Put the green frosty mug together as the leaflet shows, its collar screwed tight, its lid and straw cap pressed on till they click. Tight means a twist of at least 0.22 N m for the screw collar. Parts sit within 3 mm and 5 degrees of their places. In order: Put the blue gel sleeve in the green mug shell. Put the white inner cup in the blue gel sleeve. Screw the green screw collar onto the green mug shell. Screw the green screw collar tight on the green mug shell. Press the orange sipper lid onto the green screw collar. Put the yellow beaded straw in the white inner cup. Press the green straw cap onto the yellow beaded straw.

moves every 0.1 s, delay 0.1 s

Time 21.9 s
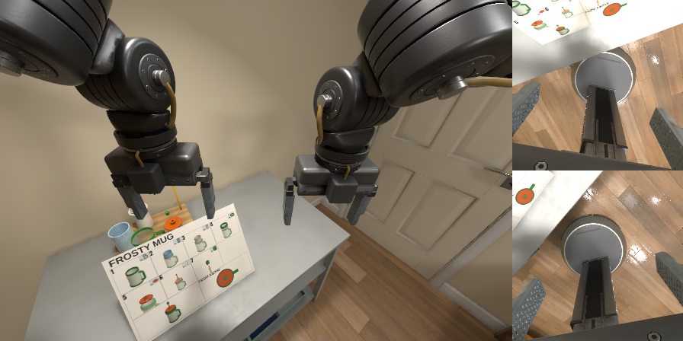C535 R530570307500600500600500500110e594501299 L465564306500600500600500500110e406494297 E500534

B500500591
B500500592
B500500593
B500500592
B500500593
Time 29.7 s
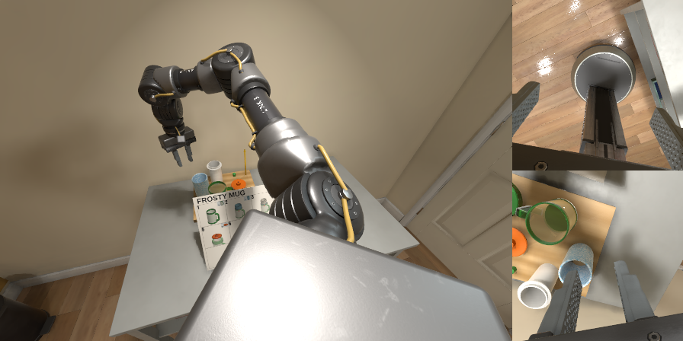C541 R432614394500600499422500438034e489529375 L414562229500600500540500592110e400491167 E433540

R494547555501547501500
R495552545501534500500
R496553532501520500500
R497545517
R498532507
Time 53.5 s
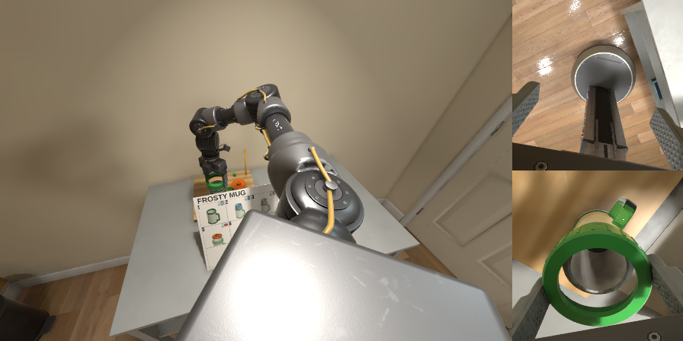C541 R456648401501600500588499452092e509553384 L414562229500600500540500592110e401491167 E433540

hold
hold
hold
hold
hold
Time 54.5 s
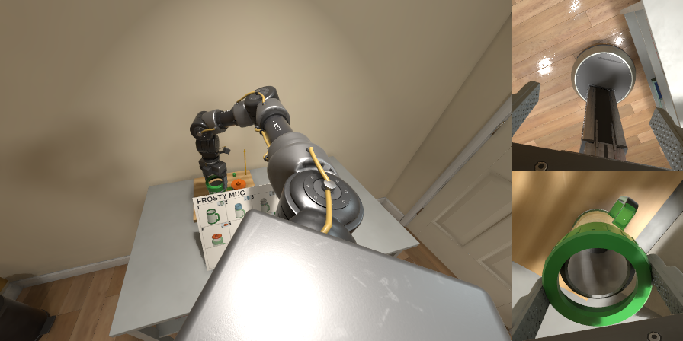C541 R455651401500600500588500452092e508555384 L414562229500600500540500592110e400491167 E433540

R500506500
R500506500
R500506500
R500506500
R500506499
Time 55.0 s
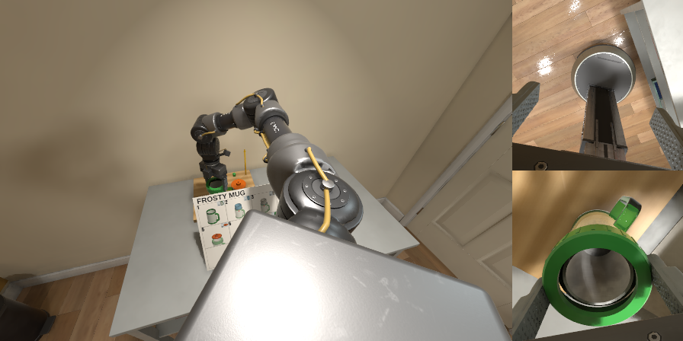C541 R455654401500600500587500452092e507556384 L414562229500600500540500592110e400491167 E433540

R500506499
R500506500
R500506499
R500500500
hold
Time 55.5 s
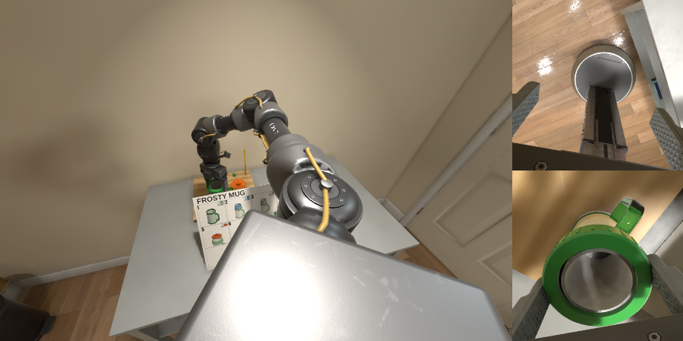C541 R455656401500600500587500452092e506558384 L414562229500600500540500592110e400491167 E433540

hold
hold
hold
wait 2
R500500500500515500500
R500501500500535500500
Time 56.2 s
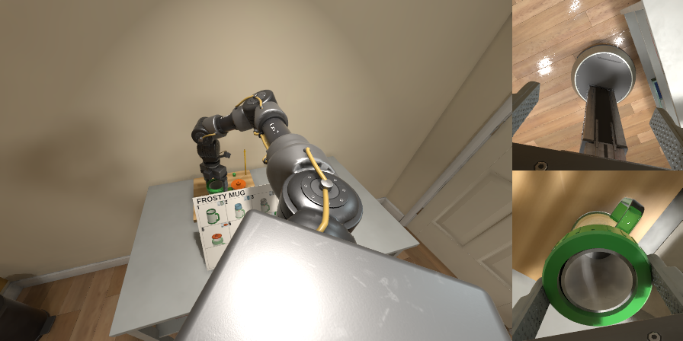C541 R455656401500600500587500452092e506558384 L414562229500600500540500592110e400491167 E433540

R501502500500551500500
R501503500500557500500
R501503500500557500500
R501502499500558500500
R501502499500557500500
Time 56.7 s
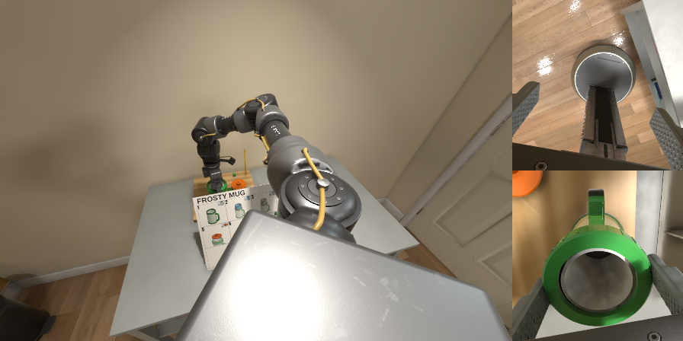C541 R455656401500600500531500405092e507560384 L414562229500600500540500592110e400491167 E433540

R500503499500558500500
R500503500500558500500
R500502500500557500500
R500502500500557500500
R500502500500558500500
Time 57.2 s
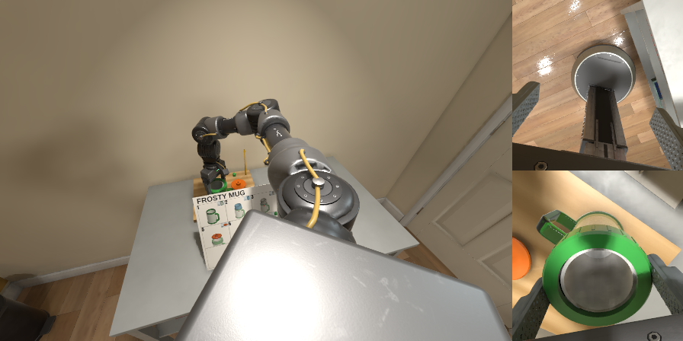C541 R455656401500600500442500418092e508564384 L414562229500600500540500592110e400491167 E433540

R500503499500558500500
R500503499500558500500
R500502499500557500500
R500502500500557500500
R499502500500558500500
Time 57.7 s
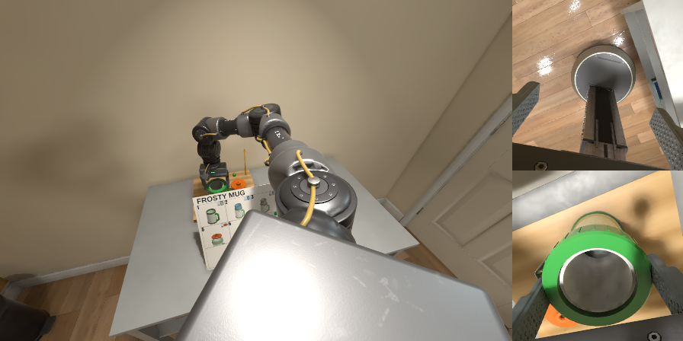C541 R455656401500600500400500499092e509567384 L414562229500600500540500592110e400491167 E433540

R499503500500558500500
R499502500500558500500
R499502500500558500500
R499502500500558500500
R499503500500557500500
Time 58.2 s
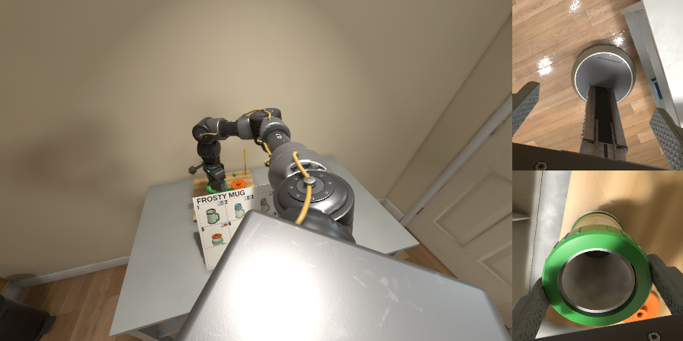C541 R455656401500600500441500581092e510570384 L414562229500600500540500592110e400491167 E433540

R500502500500557500500
R500502500500558500500
R500502500500558500500
R500502500500558500500
R500502500500557500500
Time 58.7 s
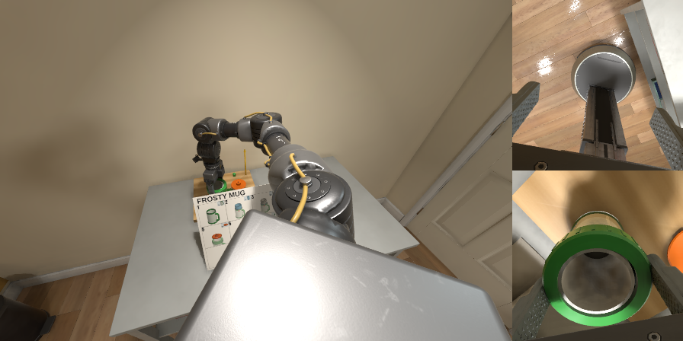C541 R455656401500600500530500595092e510573383 L414562229500600500540500592110e400491167 E433540

R500502500500557500500
R500502500501558500500
R500502500501550500500
R500501501500531500500
hold
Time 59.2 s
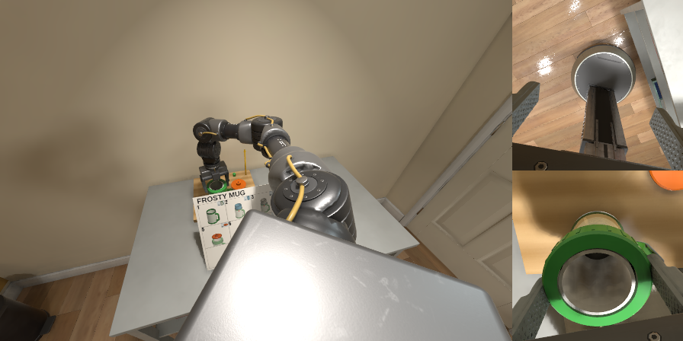C541 R455656401500600500594500535092e510575383 L414562229500600500540500592110e400491167 E433540

hold
R500501500
R500501500500500500514
Re499495501
R500500500500498500500
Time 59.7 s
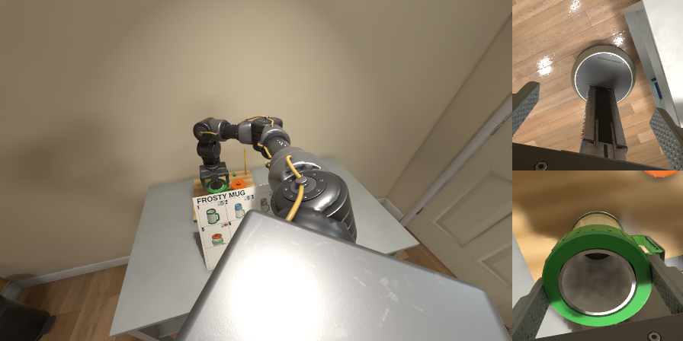C541 R455657401500600500597500524094e510576383 L414562229500600500540500592110e400491167 E433540

R500497500500480500500e499483503
R500495499500457500500e498473504
R500495500500440500500e498474503
R501497500500434500500e498484502
R500500500500433500500
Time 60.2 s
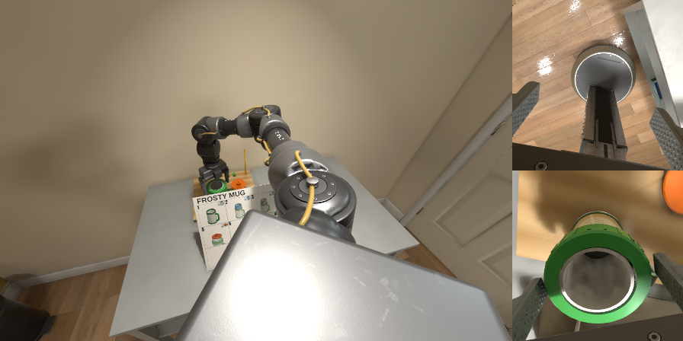C541 R455655401500600500569500572106e509567384 L414561229500600500540500592110e401491167 E433540

R500500500500433500500
R500500500500433500500
R500500500500433500500
R500500499500433500500e499492500
R500499499500433500500
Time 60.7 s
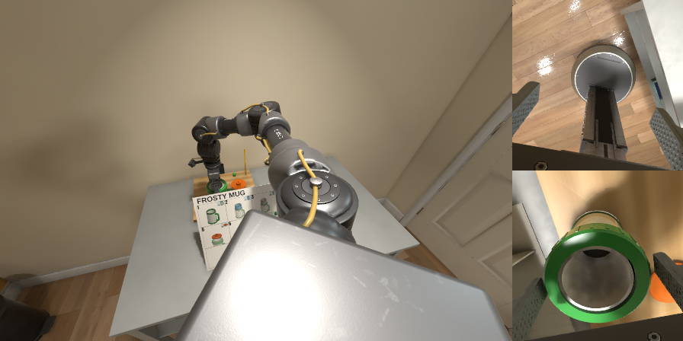C541 R455656401500600500467500594106e509565384 L414561229500600500540500592110e400491167 E433540

R500499500500434500500
R500500500500434500500
R500500500500433500500
R500500500500433500500e497491500
R500500500500433500500
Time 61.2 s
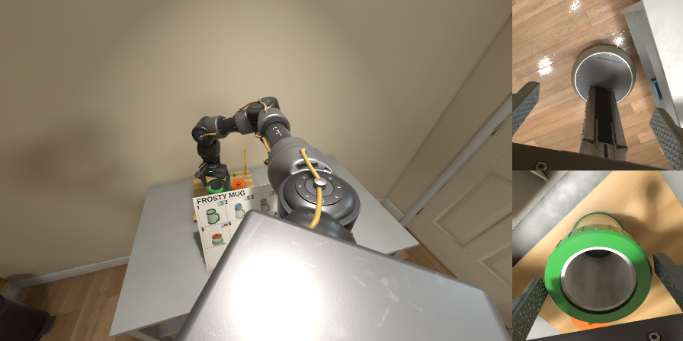C541 R455656400500600500401500514106e509562384 L414562229500600500540500592110e400491167 E433540

R499499500500434500500
R500499500500434500500
R500500500500434500500
R501500500500433500500
R500500500500433500500
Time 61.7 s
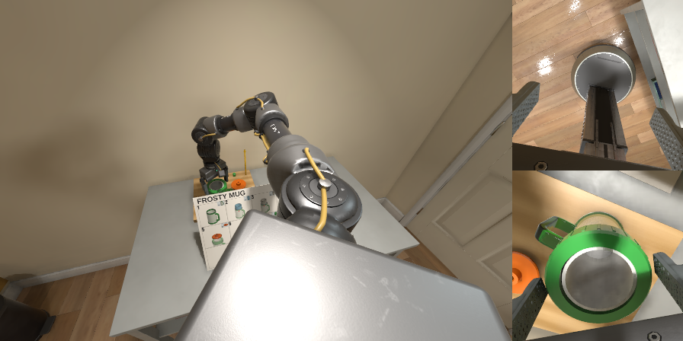C541 R455656401500600500442500418106e507559384 L414562229500600500540500592110e400492167 E433540

R500500500500434500500
R500500500500435500470
R500500500500453500500
R500499500500477500500
hold
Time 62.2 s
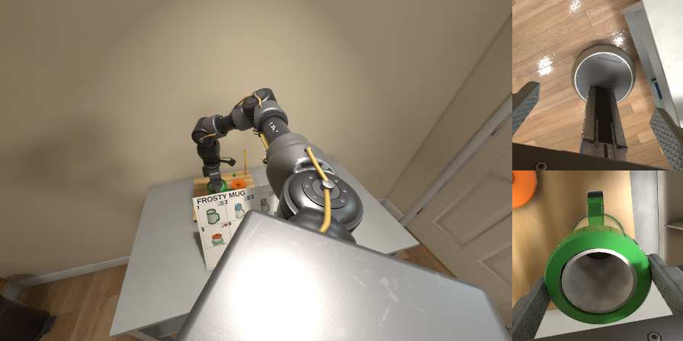C541 R455656401500600500533500406092e506556384 L414562229500600500540500592110e400492167 E433540

hold
R500499499500500500500
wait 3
R500500500500508500500
R500503500500527500500
R500506500500544500500
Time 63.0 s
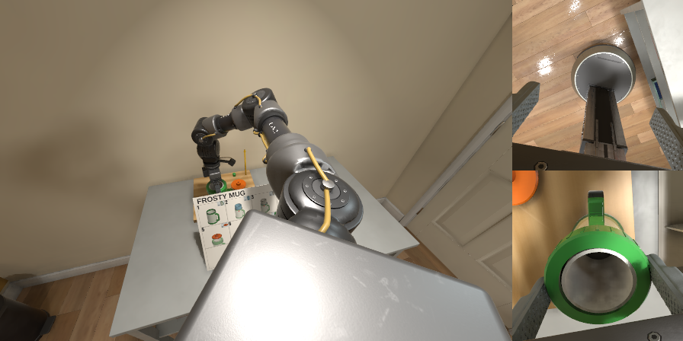C541 R455656401500600500529500404092e506556384 L414562229500600500540500592110e400492167 E433540

R500509500500554500500
R500510500500556500500
R500510500500557500500
R500510500500555500500
R501510501500556500500
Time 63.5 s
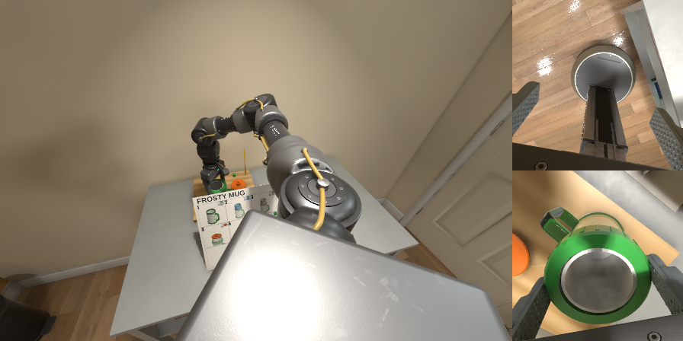C541 R455656401500600500445500416092e506560385 L414562229500600500540500592110e400492168 E433540

R501511501500556500500
R501511501500556500500
R501510501499556500500
R501510501499557500500
R501511501499556500500
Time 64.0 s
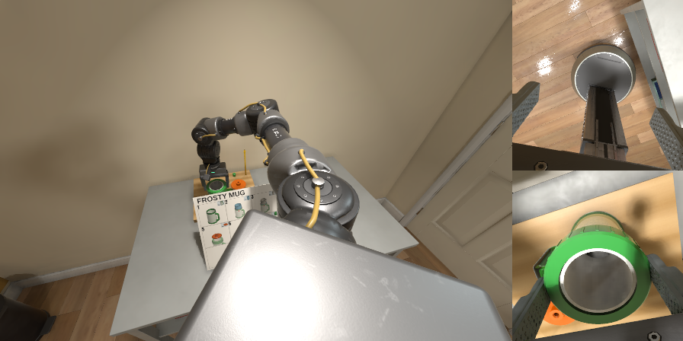C541 R455656401500600501400500492092e508564385 L414562229500600501540500592110e400492168 E433540

R501511501500556500500
R501511501500556500500
R501511501499556500500
R501511501499556500500
R501511500499557500500
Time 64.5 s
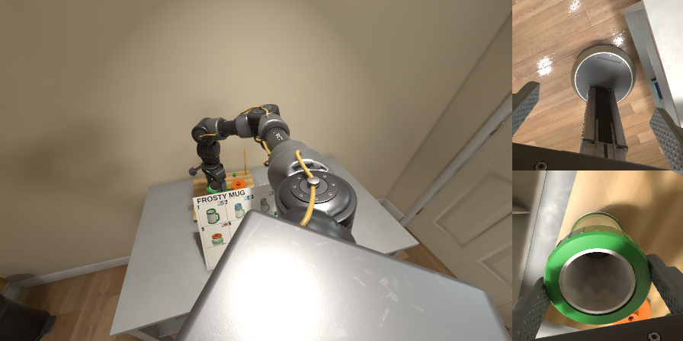C541 R455656401500600500433499574092e508567385 L414562229500600501540500592110e400492168 E433540

R502511500500556500500
R502511500500556500500
R502510500499556500500
R502510500499557500500
R502511500499552500500
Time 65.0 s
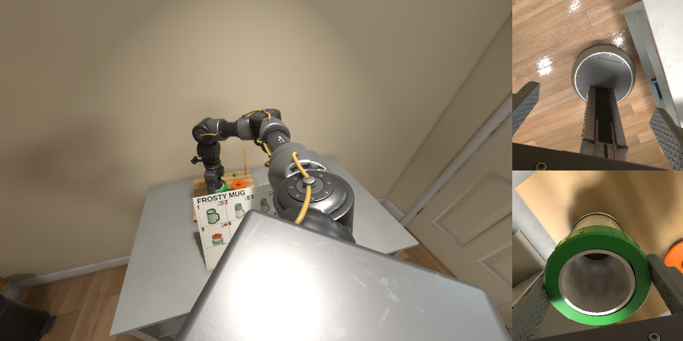C541 R455657401499600501518499598092e509570384 L414562229500600500540500592110e400492168 E433540

R502511500499540500500
R502510500499528500500
R502510499499520499500
R502511499499516499500
R501511500499514500500
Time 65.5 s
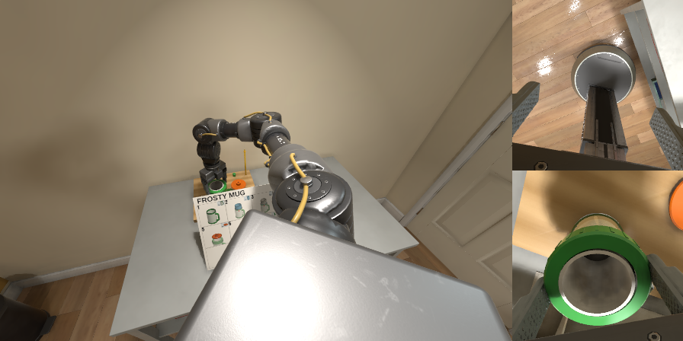C541 R455657401500600501566500575092e510572384 L414562229500600500540500592110e400492168 E433540

R501511500499511500500
R501510501499507499500
hold
hold
hold
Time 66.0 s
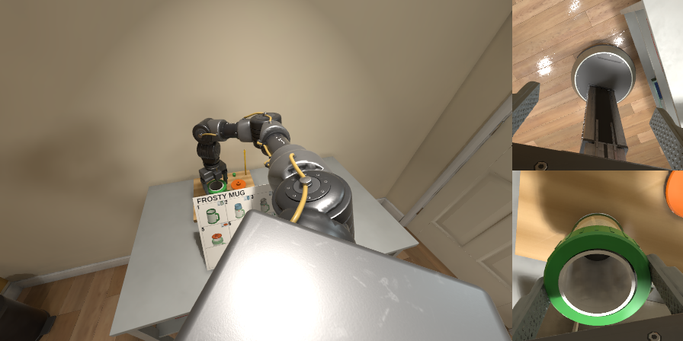C541 R455657401500600501575500566092e509573384 L414562229500600501540500592110e400492168 E433540

R502511501
R501512501
R501513501
hold
R501514501499502500500
R501514501499505500500
R501514501499508499500
R502513501499509499500
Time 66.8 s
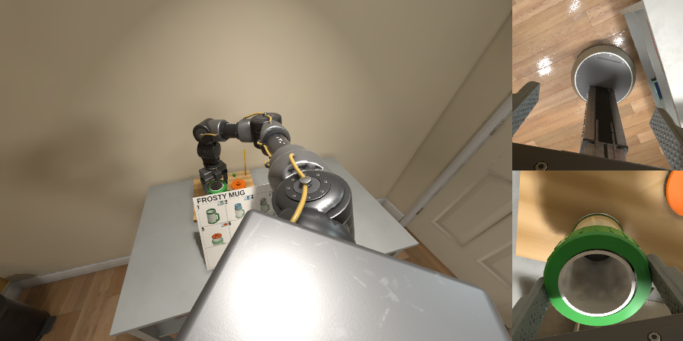C541 R454657402499600501576501565091e510573384 L414562229500600501540499592110e400492168 E433540

R502514501499509499500
R502514501
hold
hold
R502508501
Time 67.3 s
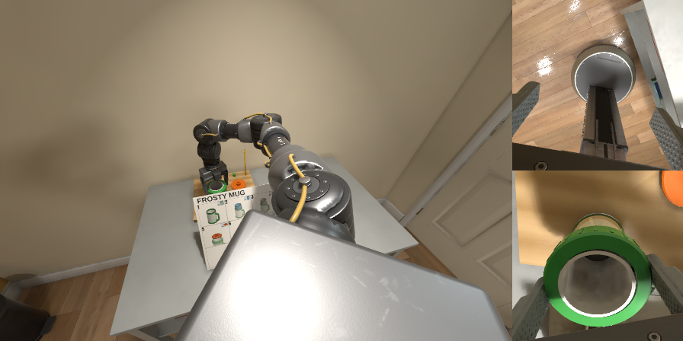C541 R454657402499600501582501557092e510573384 L414562229500600501540499592110e400492168 E433540

R502504501
R502503501
R502503500500501499514
R502503500
hold
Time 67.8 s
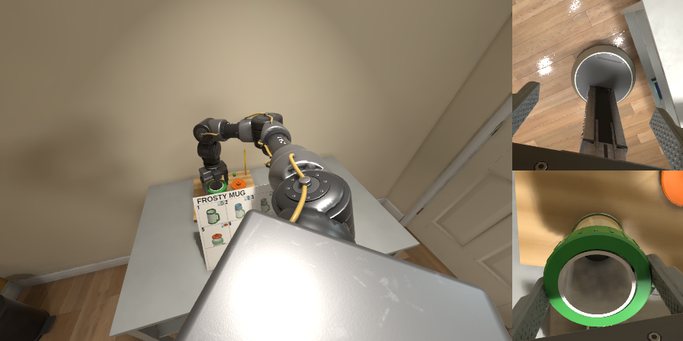C541 R455657401499600501583500556096e511573383 L414562229500600500540500592110e400491167 E433540

hold
R500498500
R499489500499498500500e498489502
R500478500499496500500e500481503
R503467505500494500500e503474504
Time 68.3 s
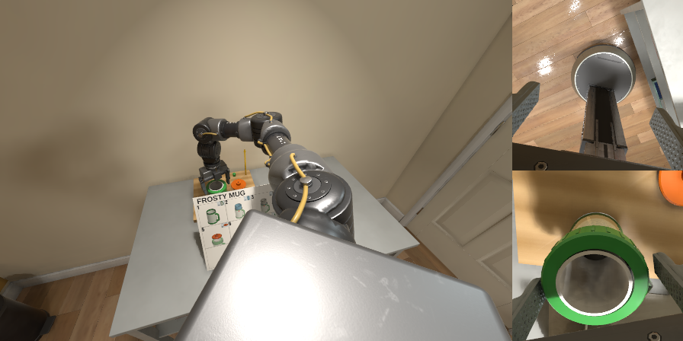C541 R455655401500600500582500557106e510572383 L414561229500600500540500592110e401491167 E433540

R508464512500491499460e504473503
R518477527500488499460e506476503
R526497540499485499460e505483501
R532518550500483500460e502490501
R532530552500481500472
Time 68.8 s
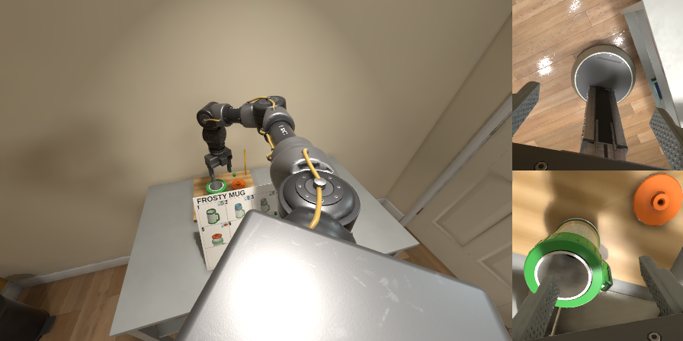C541 R463646412501600499570500571073e512560385 L414561229500600500540500592110e400491167 E433540

R531540550500481500500
R529547544500482499500
R523551535501486500500
R516551525501490500500e462546484
R509543514501494500500e470542484
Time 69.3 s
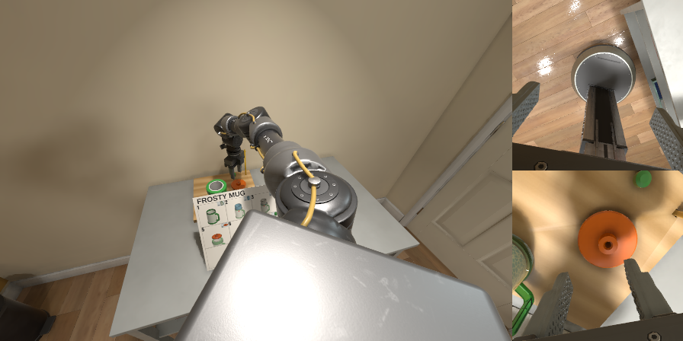C541 R476666432501600499548501588052e502569382 L414562229500600500540500592110e400491167 E433540

R503531506e479533486
R501517501e491519492
R500508499501500500500e497509496
Re500502500
hold
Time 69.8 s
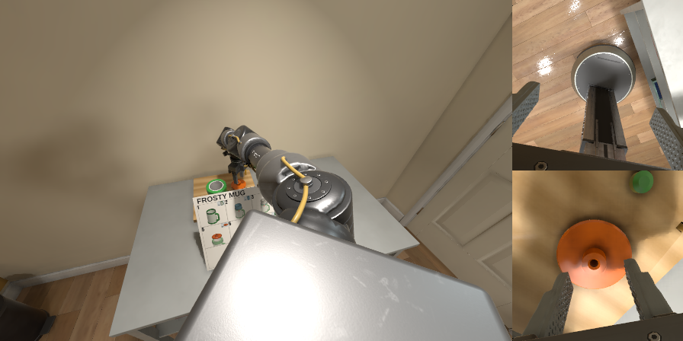C541 R478676435501600499545500590052e493583377 L414561229500600500540500592110e400491167 E433540

hold
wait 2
R500501500
hold
hold
R500500500
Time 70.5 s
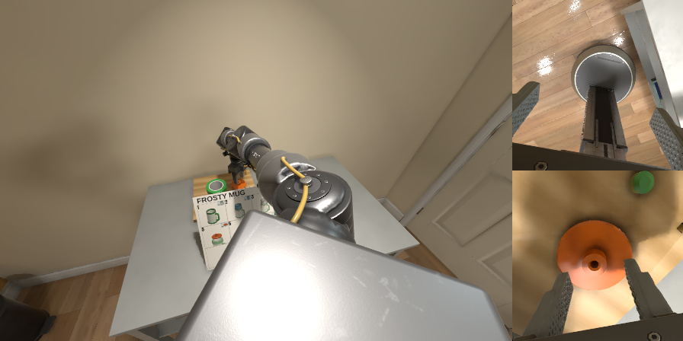C541 R478676435501600500545500589052e493583377 L414561229500600500540500592110e401491167 E433540

hold
hold
R499509499
R497517499
R497520499
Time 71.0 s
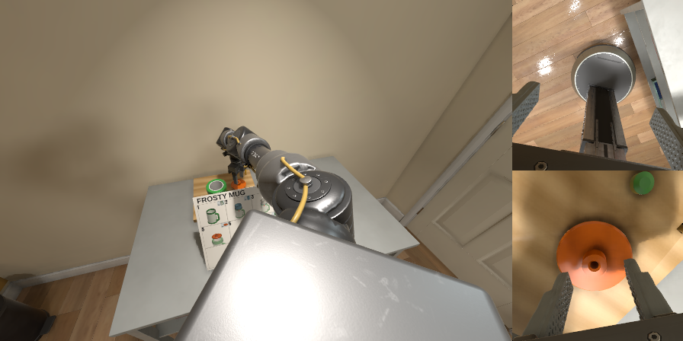C541 R477677435501600500545500589052e492584377 L414561229500600500540500592110e401491167 E433540

R498515500500500500460
R500508500500500500460
R500503500500500500460
R500500501501500501465
R500500500
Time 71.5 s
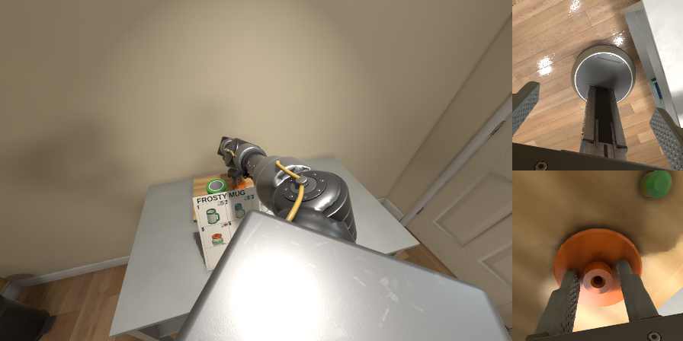C541 R477684435501600499545500589031e490591373 L414561229500600500540500592110e401491167 E433540

R500500500500500500500
hold
hold
hold
R500490500500499500500
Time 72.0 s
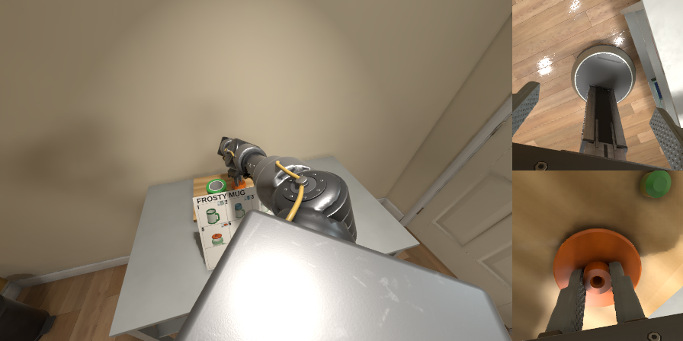C541 R477684435501600499545500589025e490591373 L414561229500600500540500592110e401491167 E433540

R500478500500497500500
R500459500500494501500
R499446496500490500500e531444525
R494436488499486500500e544437525
R489435478499483500500
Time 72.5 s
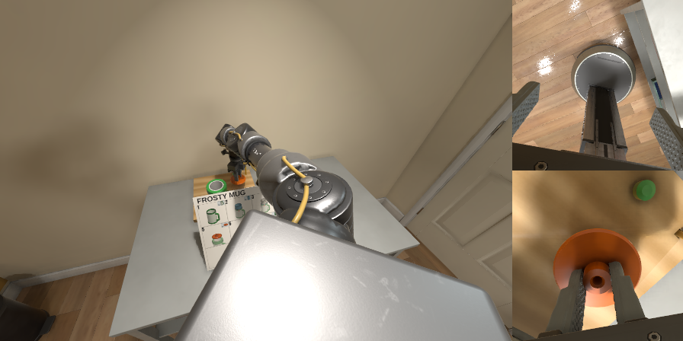C541 R477671435501600500539500592025e496578379 L414561229500600500540500592110e401491167 E433540

R481442467499482500500
R474451458500482500500e528465506
R467462449500482500500e516470502
R466473445499484500500e504474500
R467488445499488500500e494484499
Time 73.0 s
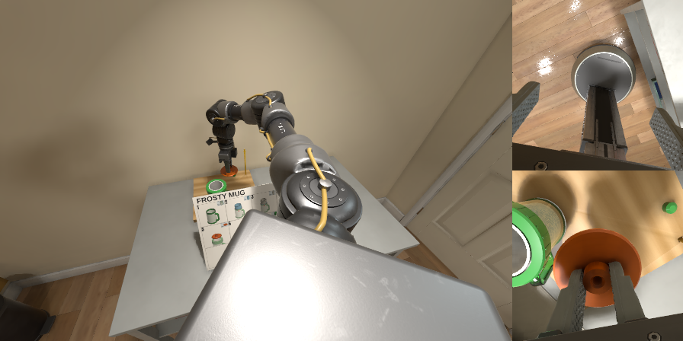C541 R467645420500600501511499599025e512557385 L414561229500600500540500592110e400491167 E433540

R471500451499491500500
R480511465
R490516483499498500500
R497513494
hold
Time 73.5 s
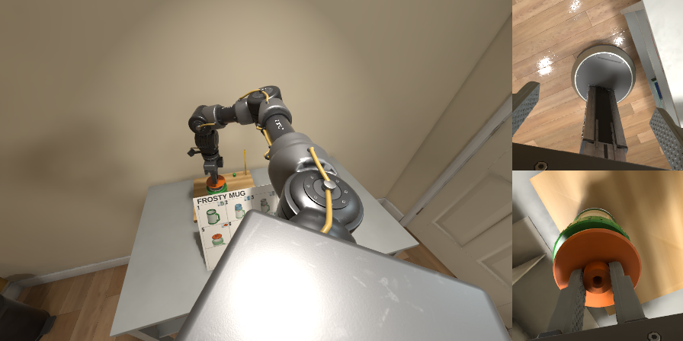C541 R455646401500600500498500600025e509555385 L414562229500600500540500592110e400492167 E433540

R500501499
hold
hold
hold
hold
